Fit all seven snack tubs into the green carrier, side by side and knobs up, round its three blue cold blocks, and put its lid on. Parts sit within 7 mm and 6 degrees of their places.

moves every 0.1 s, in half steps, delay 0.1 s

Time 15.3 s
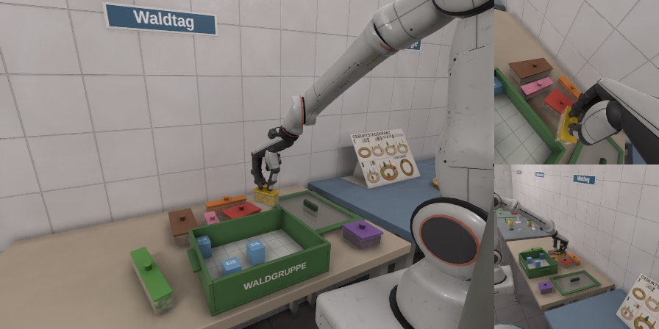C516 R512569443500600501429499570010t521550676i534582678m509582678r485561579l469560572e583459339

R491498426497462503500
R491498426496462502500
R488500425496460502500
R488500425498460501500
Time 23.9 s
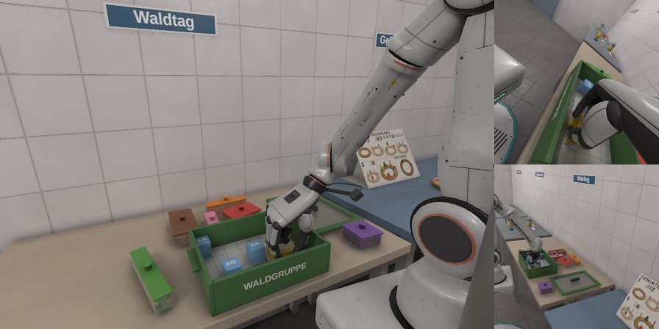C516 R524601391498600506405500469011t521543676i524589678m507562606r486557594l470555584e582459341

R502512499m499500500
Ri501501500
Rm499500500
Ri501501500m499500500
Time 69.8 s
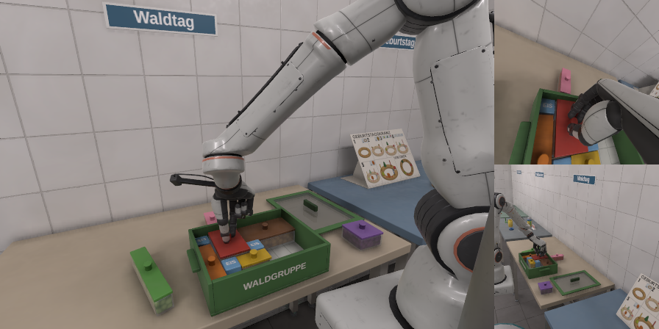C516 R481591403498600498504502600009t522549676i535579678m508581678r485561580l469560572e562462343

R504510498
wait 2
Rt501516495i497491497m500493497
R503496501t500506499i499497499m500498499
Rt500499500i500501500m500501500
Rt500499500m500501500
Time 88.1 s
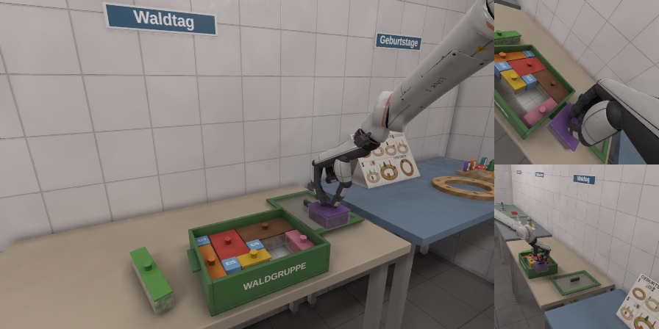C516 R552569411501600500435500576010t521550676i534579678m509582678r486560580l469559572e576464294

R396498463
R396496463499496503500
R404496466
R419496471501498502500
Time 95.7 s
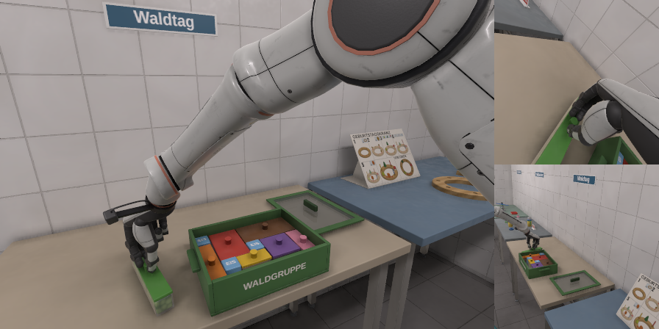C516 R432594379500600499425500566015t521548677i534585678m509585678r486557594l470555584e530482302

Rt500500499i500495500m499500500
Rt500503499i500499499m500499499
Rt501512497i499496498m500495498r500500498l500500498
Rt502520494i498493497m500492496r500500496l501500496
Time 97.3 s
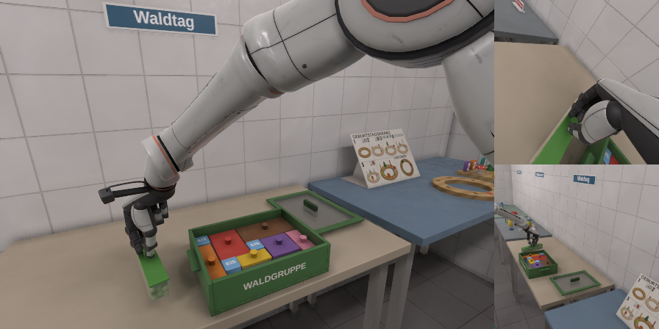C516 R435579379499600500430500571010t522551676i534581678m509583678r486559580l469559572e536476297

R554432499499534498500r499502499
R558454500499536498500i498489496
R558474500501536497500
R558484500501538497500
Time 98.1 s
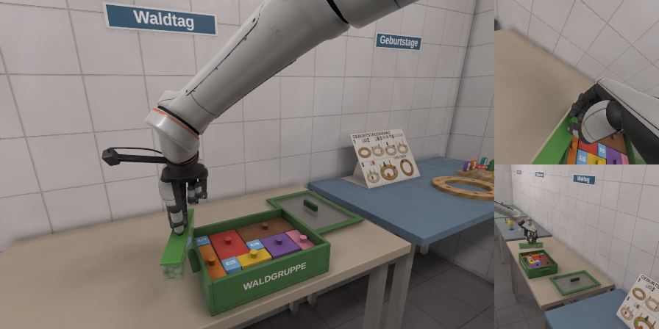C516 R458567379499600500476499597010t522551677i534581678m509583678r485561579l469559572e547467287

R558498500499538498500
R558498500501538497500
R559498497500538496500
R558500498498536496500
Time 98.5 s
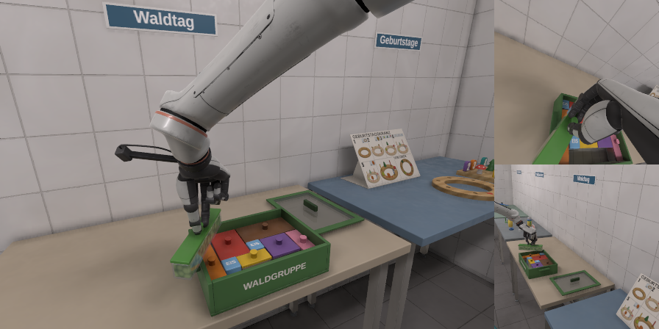C516 R470567379499600500504500600010t522551677i534581678m509583678r485561579l469559572e549466285

R558498498499536498500
R560498499499538498500
R558498500501538497500
R558498498501538497500
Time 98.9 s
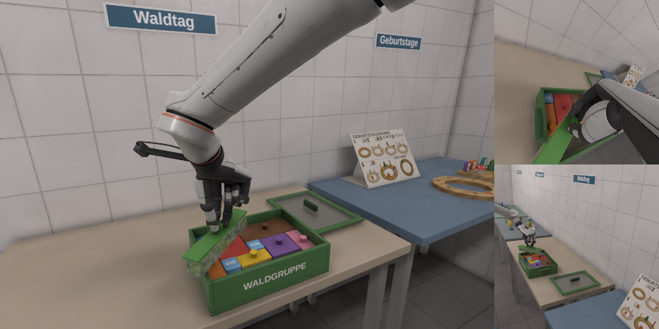C516 R482567380499600500531500595010t522551677i534581678m509583678r485561579l469559572e551465284

R558500498499538498500
R560500499498536496500
R560500499498536496500
R558498500499538498500
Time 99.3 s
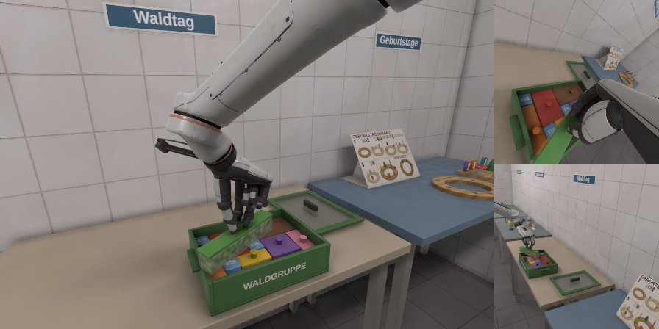C516 R494567380499600501556500583010t522551677i534581678m509583678r485561579l469559572e552465285

R558498500499538498500
R558500498499536498500
R551500498497532499500
R545498499497528499500
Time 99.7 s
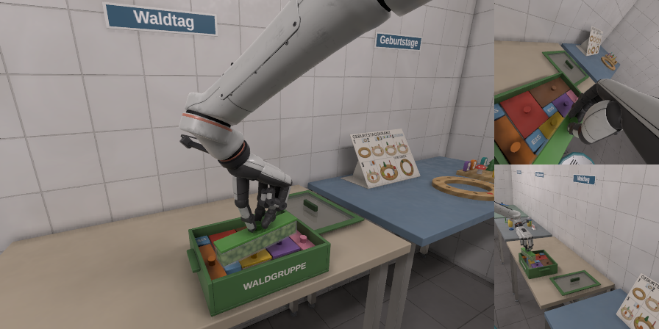C516 R506567380499600500575501566010t522551677i534581678m509583678r485561579l469559572e553465286

R534498499499522498500
R523500499499516498500
R513498499499508498500
R506498500
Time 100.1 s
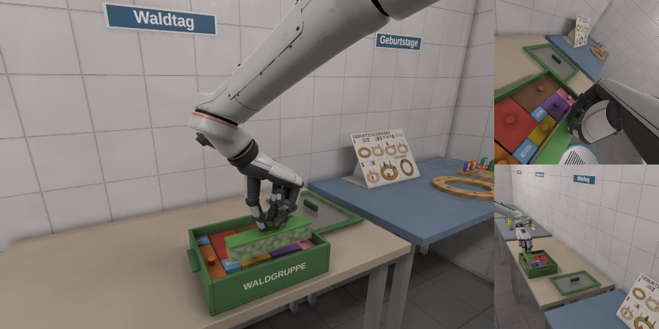C516 R511568380499600500583501556010t522551677i534581678m509583678r485561579l469559572e553465287

hold
hold
R503504497498498501500
R502510495499496503500
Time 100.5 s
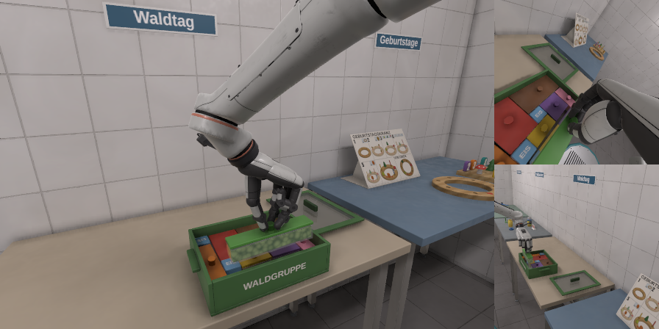C516 R511568380499600499583501556010t522551677i534581678m509583678r485561579l469559572e553465288

R502514495499494507500
R501516497499494507500
R503522497
R503530497
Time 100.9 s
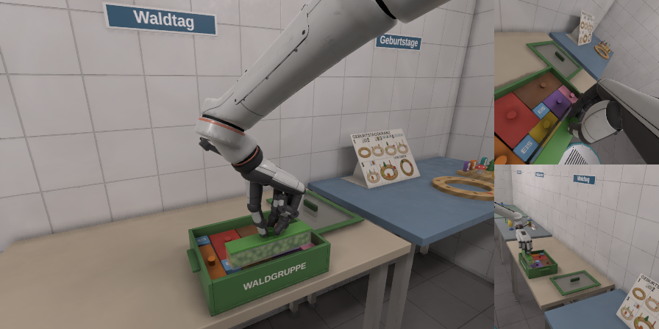C516 R510573379496600498580504559010t522551677i534581678m509583678r485561579l469559572e553465287

R503530497501500502500t501521492m499488494
R505530496
R503526497
R503528497
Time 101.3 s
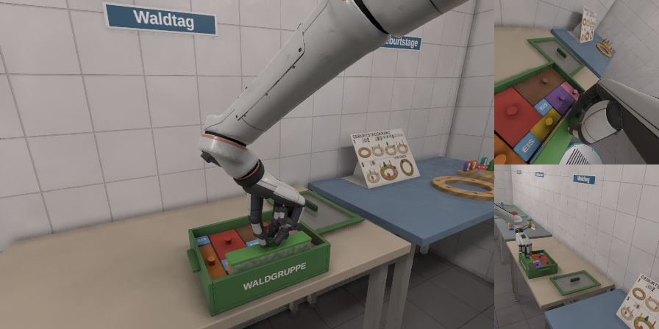C516 R511580379495600498580505559010t522551676i534581678m509582678r485561579l469559572e552466289

R504532498
R504534498
R502534499
R502534499
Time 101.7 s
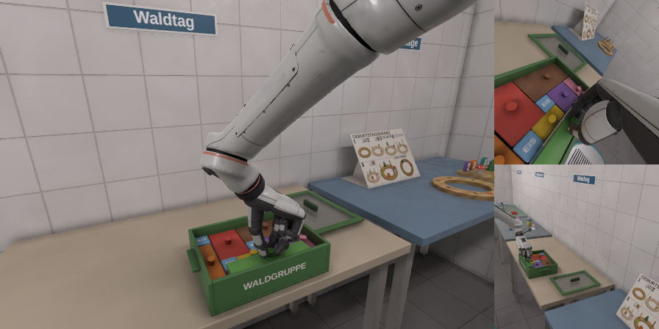C516 R511588379495600498580505559010t522551676i534581678m509582678r485561579l469559572e549468292

R502530499
R502522499
hold
R503500497
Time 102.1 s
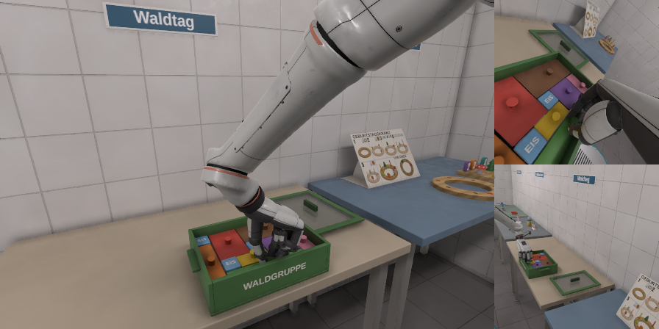C516 R510593379495600498580505559010t522550676i534581678m509582677r485561579l469559572e548469294

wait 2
Rt501517495i498493497m500492496
Rt500506499i499498499m500497499
Rt500499500i500501500m500501500
Rt500499500i500501500m500501500
R502498499t500499499i500502500m500502499
R502494499t500498500i500503500m500502500
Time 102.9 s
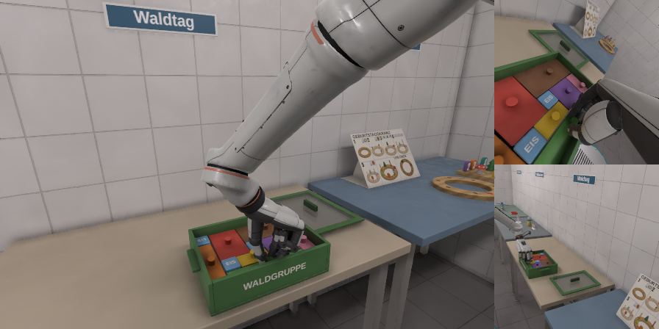C516 R511593379495600498580505559014t522548677i534582677m509584678r485561579l469559572e548469294

R502480499t500495500i500507500m500506500r500499502l500499502
R503466503t500492500i500510500m500510500
R517458525503502503500t500494500i500507501m500507501r500497508l501497507
R531458554506504504500r500498505l501499504
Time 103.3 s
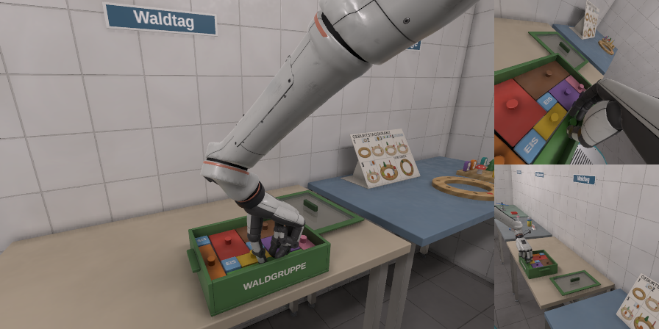C516 R511588380495600499580505559029t522541677i534591677m509592677r485560582l468558574e550468292

R545466577509504507500r501496506l501498507
R550478588513504505500m500499500r501498505l501499506
R554488592514506507500
R553492595514508507500r500500502
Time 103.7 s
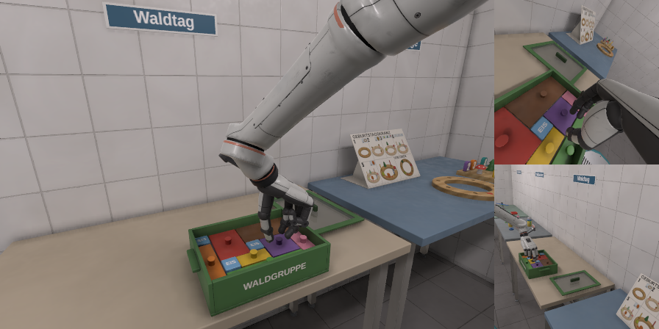C516 R520582397491599506582504557032t521540677i534593678m509593678r486556590l469556583e553468297

R554494594516506506500r499501502l501500501
R553494595518506506500
R554496594516506506500r500501502
R553498595516506506500
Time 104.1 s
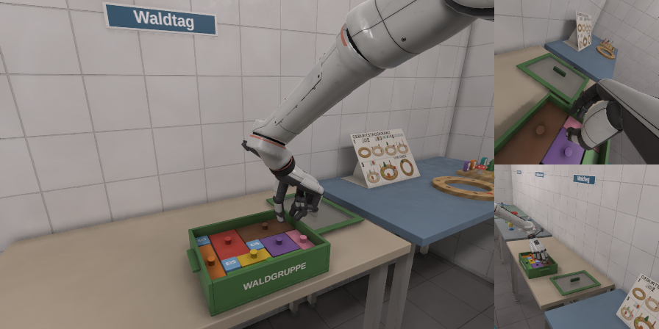C516 R530581419486598516584504554032t521540677i534593678m509593678r486557593l470556584e556472305

R552502593516508506500
R552502593518508506500
R553504595517506504500
R552504593515506505500
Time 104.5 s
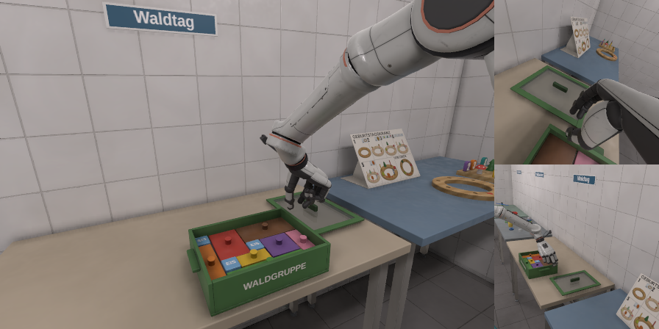C516 R541581440482595526587503550032t521540677i534593678m509593678r486557594l470556584e558478316

R552508593516506506500
R549512592518506506500
R550518594518508506500
R548524590517508504500
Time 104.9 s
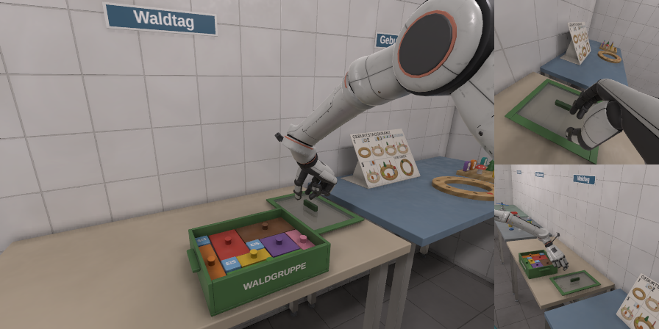C516 R552583461480591536589502546032t521540677i534593678m509593678r486557594l470556584e561488327

R544532579515506505500
R535540563512504504500
R522538536
R506532515506502500500
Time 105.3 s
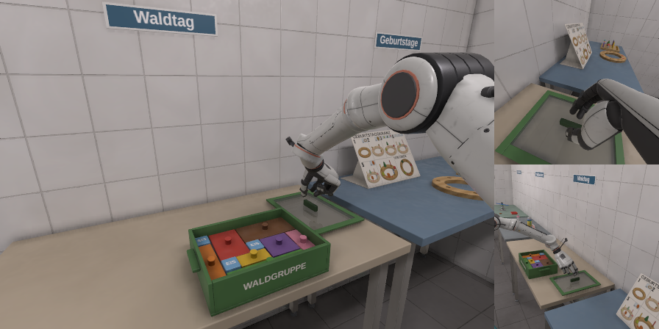C516 R561590478478588543590501543032t521540677i534593678m509593678r486557594l470556584e563500337

R500516504
R499506498
hold
hold
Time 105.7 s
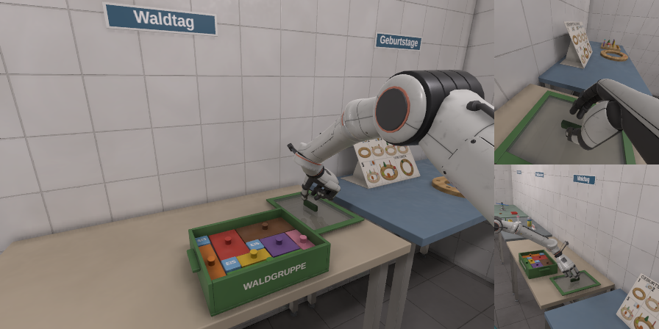C516 R561594479479587545590500543032t521540677i534593678m509593678r486557594l470556584e563501337

hold
hold
R499498498
hold
R499498498
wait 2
R504512494t500505500i500494500m500494500
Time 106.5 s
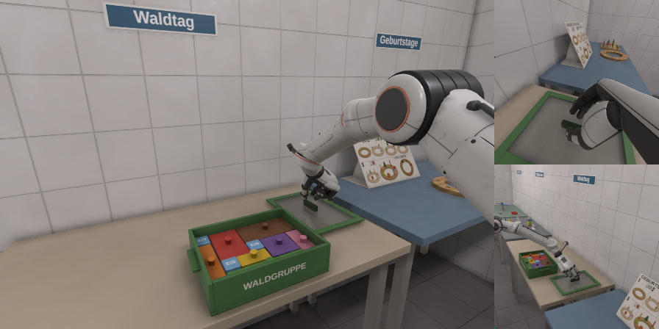C516 R560594479479587545590500543032t521540677i534593678m509593678r486557594l470556584e563501338

R507524491
R505534491t500505500i500493500m500494500
R501532497t500504500i500493500m500494500
R501524497t500504500i500493500m500498500
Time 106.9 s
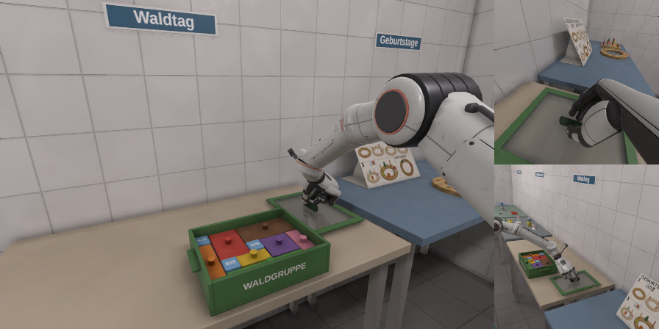C516 R561600478479587545590500543018t522546677i534584679m509586679r486557594l470556584e563503339

R499512498t500504500m500500499
R499502498t499500500i499497499m500498499
Rt500508497i498494497m500494498r500500498l500500499
Rt501517495i498490497m499490497r500500496l500500496
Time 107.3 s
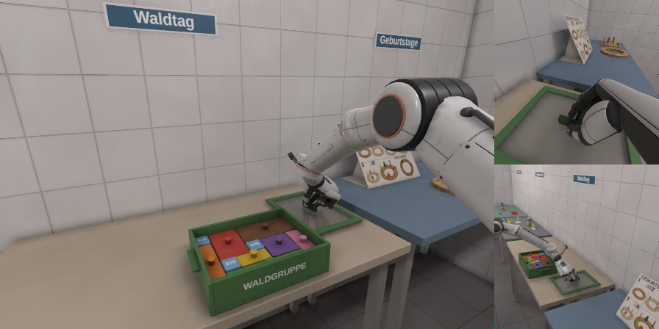C516 R561602478479587545590500543013t521547677i534581678m509582677r486557593l470556584e563504339

Rt502523492i498488496m499490496r500500496l501500496
Rr500500496l501501496
Rr500500496l501501496
Rt502520494m500492497r500501496
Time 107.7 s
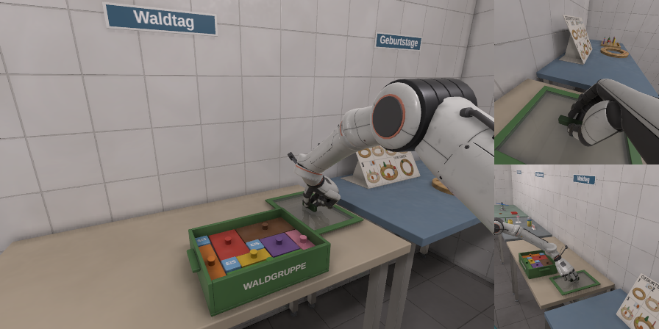C516 R561602478479587545590500543010t521549676i534580678m509581677r486557587l470557579e563504339

Rt502522493i497488496m500491496r500501496l500501497
Rr499501496l500501497
Rr499501496l500501497
Rl500501497
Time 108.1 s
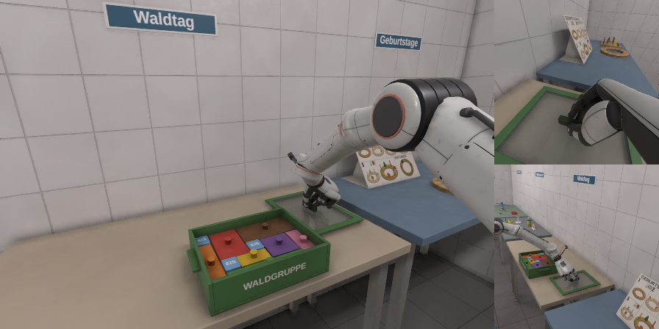C516 R561602478479587545590500543010t521549676i534580679m509581677r486558582l470558575e563504339

Rr500502498l500501498
R501496497
R501482497
R501464497t502516495i498491497m499493497r499502498l500501499
R498432494501496502500t503517495
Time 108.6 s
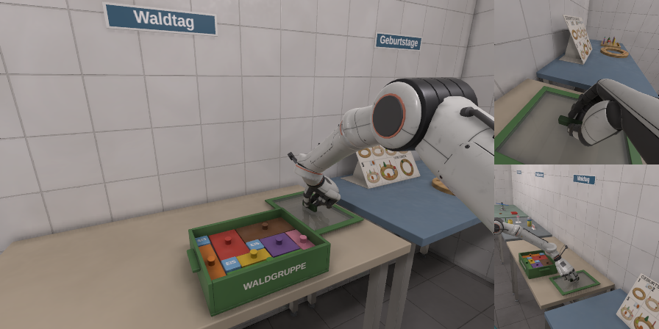C516 R561600478479587545590500543011t521549676i534580679m509581677r486559580l469559573e563502338

R493412488500492500500t503519494i498490496m499492497
R483400475500484500500t503522493i498489496m499491496r500501500
R472408458500478500500i498488496m499490496
R464424446500470500500
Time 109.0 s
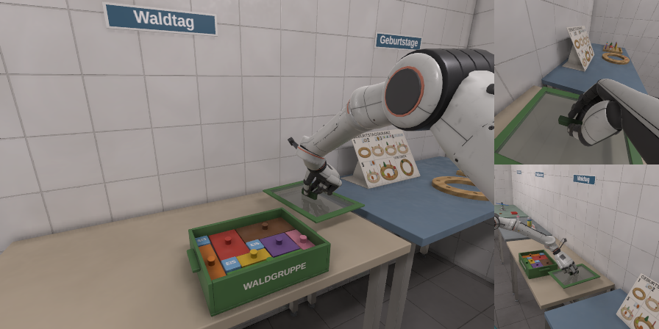C516 R558582474475587544587500550011t521549676i534580678m509581678r486561579l469560572e564489329

R457444438498464501500
R454464432499460503500
R454478432499460503500
R454488432499460503500
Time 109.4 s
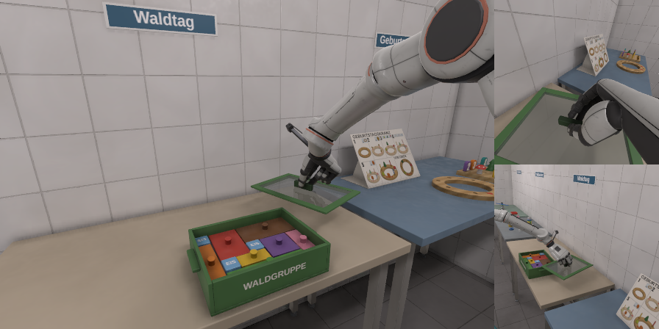C516 R548572460465587536571500571010t521549676i534580679m509581678r486561579l469560572e567477316

R453492435499462503500
R460496445498468501500
R468498455498472501500
R470500458499474503500
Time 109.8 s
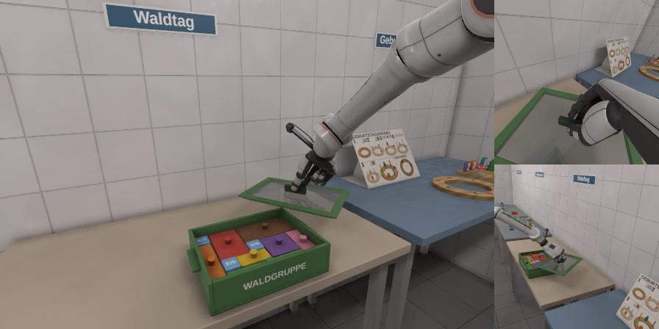C516 R539571448458587525551500586010t521549676i534580679m509581678r486561579l469560572e569472309

R472498460499476503500
R471496462501478502500
R471496462499478503500
R470498460498476501500
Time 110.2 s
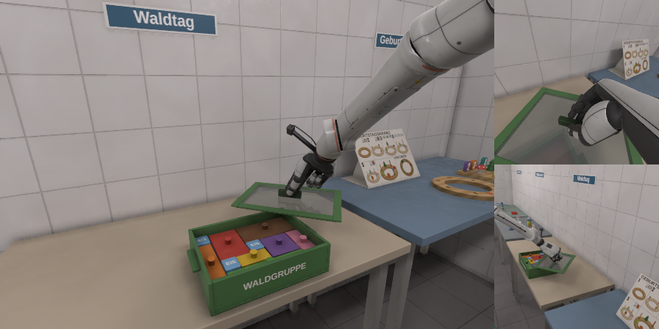C516 R533571439454587518536499593010t521549676i534580679m509581678r486561579l469560572e569469304

R467496457499474503500
R464496454499472503500
R460496450501468502500
R455496443501464502500t504522493m500490495
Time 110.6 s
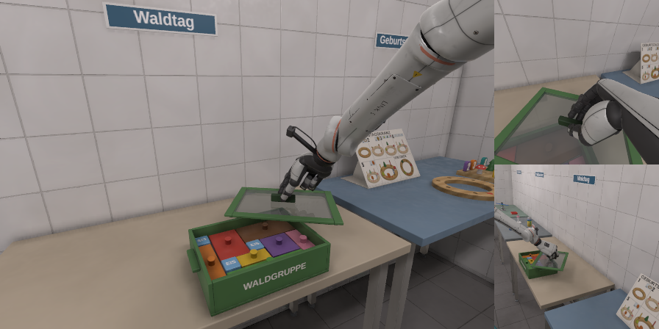C516 R526571429451587509517500599010t521549676i534580679m508581678r486561579l469560572e570467301

R450494438499462503500
R450498436499462503500
R449498435499460503500
R451500434499460503500
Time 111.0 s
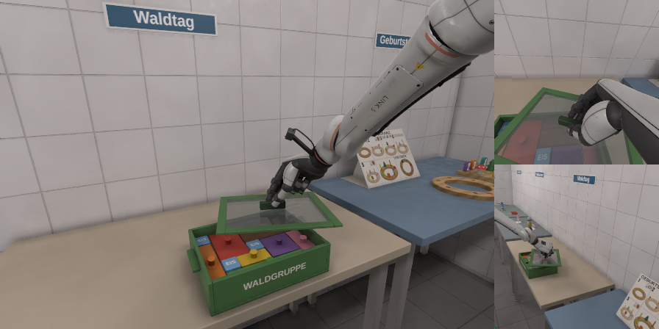C516 R515571415451587496490499599010t521549676i534580679m509581678r486561579l469560572e570466298

R452500438497462503500
R455502443496466502500
R464504454498472501500
R476506469499480503500
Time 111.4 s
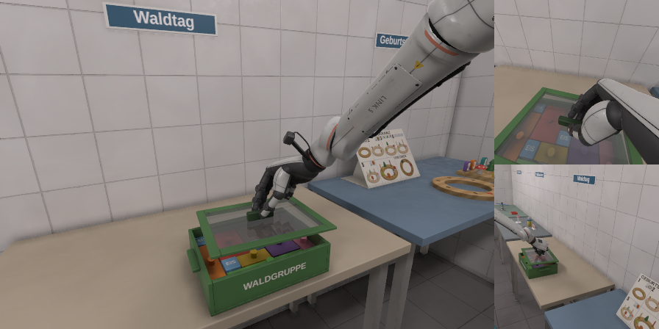C516 R505572402454587483464500593010t521549676i534580679m509581678r486561579l469560572e569466297

R488506481
R496502491496496502500
R500498496498498501500
hold
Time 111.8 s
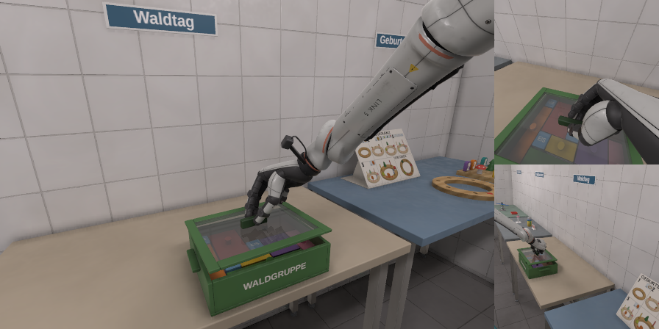C516 R503573399455587479458500591010t521549676i534580679m509581678r486561579l469560572e568466298

hold
R503504501501502502500
R503512503503504501500
R504518505503506501500
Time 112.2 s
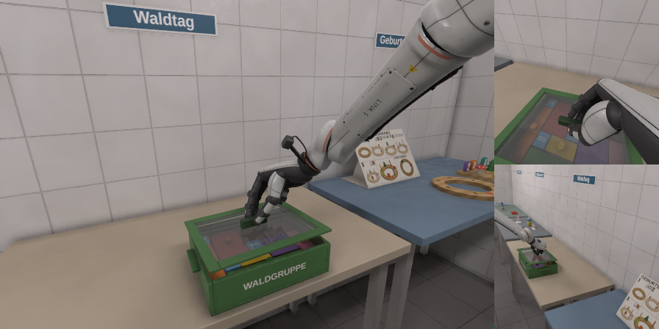C516 R503574399454587480459499591010t521549676i534580679m509581678r486561579l469560572e568467299

R502518506503506501500
R502516504
R503516501t505522493m499489495
R502514499
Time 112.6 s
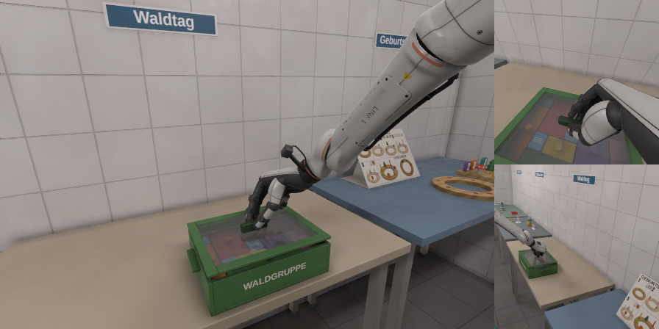C516 R503579401453587482461498592010t521549676i534580679m509581678r486561579l469560572e568468301

R501510497503502501500
R501506497
R503506497
R502504499
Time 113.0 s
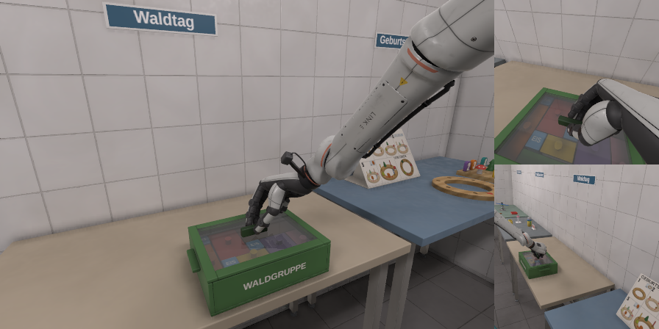C516 R503581401453587484462497592010t522548676i534580679m509580678r486561579l469560572e568468302

hold
R502504499499500498500
hold
hold
